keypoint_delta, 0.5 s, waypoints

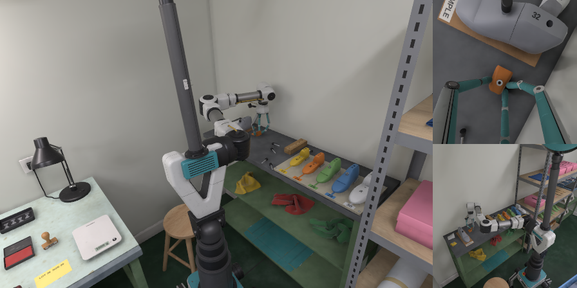R 211 807 1547, -8 99 9, 83 2 56, 27, tips 0 -40 200, 9 5 200, -7 5 199. Base. Camera 813, -4 49 87, 100 9 0

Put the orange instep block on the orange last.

R562417371525502483475501488t500508499i496493498m504494498 B500500500
